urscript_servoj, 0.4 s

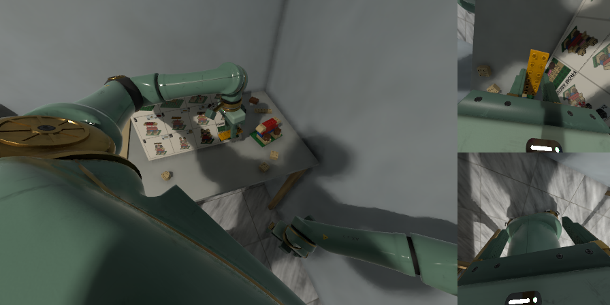R joints 80 10 -135 97 -138 57 -87, 322 -70 635, 0 0 -100, 0 -100 0, 110. L joints 64 58 -60 109 112 -117 -116, 460 306 877, -1 0 -100, 36 93 0, 31. Torso joints 289. Base. Head 40 54. Camera 142 47 1314, 44 37 -81, 64 -77 0
servoj([1.3964, 0.1671, -2.3548, 1.6994, -2.4158, 0.9943, -1.5113]) # right
rq_move(0) # right
servoj([1.1195, 1.0077, -1.0523, 1.9008, 1.9554, -2.0360, -2.0333]) # left
rq_move(184) # left
set_torso([0.289])
set_base([0.000, 0.000, 0.0000])
set_head([0.6993, 0.9510])

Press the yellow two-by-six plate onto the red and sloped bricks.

servoj([1.3960, 0.1678, -2.3548, 1.6992, -2.4154, 0.9933, -1.5119]) # right
servoj([1.2579, 0.7104, -1.0786, 1.5013, 1.9248, -2.1088, -2.0651]) # left
rq_move(206) # left
set_head([0.6981, 0.9513])
